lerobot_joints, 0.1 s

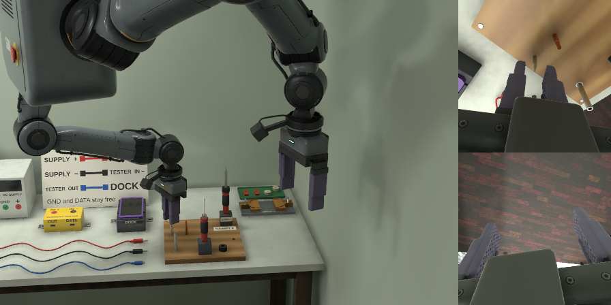R joints -27 121 6 127 -55 8 139, 350 -404 410, 0 0 -100, 0 -100 0, 94. L joints -15 2 -2 95 -8 -80 19, 329 236 72, 0 0 -100, 16 -99 0, 24. Torso joints 646. Base. Camera -292 -1397 948, 41 84 -36, 90 -44 0
{"right_j1.pos": -27.1, "right_j2.pos": 121.1, "right_j3.pos": 6.2, "right_j4.pos": 127.0, "right_j5.pos": -54.7, "right_j6.pos": 8.3, "right_j7.pos": 138.9, "right_grip.pos": 100, "left_j1.pos": -15.3, "left_j2.pos": 2.1, "left_j3.pos": -1.8, "left_j4.pos": 95.3, "left_j5.pos": -7.7, "left_j6.pos": -80.0, "left_j7.pos": 19.2, "left_grip.pos": 26, "t1.pos": 646.5, "forward.pos": 0.0, "left.pos": 0.0, "turn_left.pos": 0.0}

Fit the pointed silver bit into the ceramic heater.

{"right_j1.pos": -27.0, "right_j2.pos": 121.1, "right_j3.pos": 6.2, "right_j4.pos": 127.0, "right_j5.pos": -54.7, "right_j6.pos": 8.3, "right_j7.pos": 138.9, "right_grip.pos": 100, "left_j1.pos": -14.2, "left_j2.pos": 2.5, "left_j3.pos": -2.5, "left_j4.pos": 90.8, "left_j5.pos": -7.2, "left_j6.pos": -76.5, "left_j7.pos": 19.4, "left_grip.pos": 26, "t1.pos": 646.5, "forward.pos": 0.0, "left.pos": 0.0, "turn_left.pos": 0.0}
